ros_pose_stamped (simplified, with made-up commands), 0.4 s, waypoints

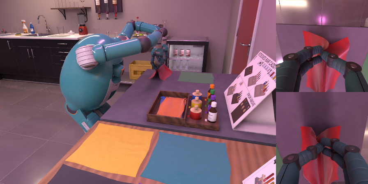R 340 281 86, -1 0 -100, -100 1 1, 0, tips 0 -5 143, 12 5 145, -12 6 145. L 339 470 86, -1 1 -100, 100 0 -1, 0, tips 0 6 143, 12 -7 145, -12 -6 145. Base. Camera 665 -1117 485, -30 87 -38, 95 32 -2
right_pose: {position: {x: 0.3399, y: 0.2809, z: 0.0859}, orientation: {x: 0.704, y: -0.710, z: -0.003, w: 0.005}}
right_gripper: {position: 0.0000}
right_thumb: {thumb_x: 0.0000, thumb_y: -0.0050, thumb_z: 0.1426}
right_index: {index_x: 0.0115, index_y: 0.0053, index_z: 0.1445}
right_middle: {middle_x: -0.0115, middle_y: 0.0064, middle_z: 0.1448}
left_pose: {position: {x: 0.3391, y: 0.4698, z: 0.0859}, orientation: {x: -0.706, y: -0.708, z: -0.001, w: 0.006}}
left_gripper: {position: 0.0000}
left_thumb: {thumb_x: 0.0000, thumb_y: 0.0062, thumb_z: 0.1430}
left_index: {index_x: 0.0115, index_y: -0.0070, index_z: 0.1451}
left_middle: {middle_x: -0.0115, middle_y: -0.0063, middle_z: 0.1451}
base: {forward: 0.0000, left: 0.0000, turn_left: 0.000}

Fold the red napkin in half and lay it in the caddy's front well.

right_pose: {position: {x: 0.3479, y: 0.2559, z: 0.1474}, orientation: {x: 0.704, y: -0.711, z: -0.002, w: 0.005}}
right_thumb: {thumb_x: 0.0000, thumb_y: 0.0063, thumb_z: 0.1364}
right_index: {index_x: 0.0115, index_y: -0.0040, index_z: 0.1405}
right_middle: {middle_x: -0.0115, middle_y: -0.0043, middle_z: 0.1398}
left_pose: {position: {x: 0.3465, y: 0.4452, z: 0.1476}, orientation: {x: -0.706, y: -0.708, z: -0.004, w: -0.001}}
left_thumb: {thumb_x: 0.0000, thumb_y: -0.0063, thumb_z: 0.1367}
left_index: {index_x: 0.0115, index_y: 0.0048, index_z: 0.1399}
left_middle: {middle_x: -0.0115, middle_y: 0.0044, middle_z: 0.1401}
base: {forward: 0.0001, left: 0.0000, turn_left: 0.000}
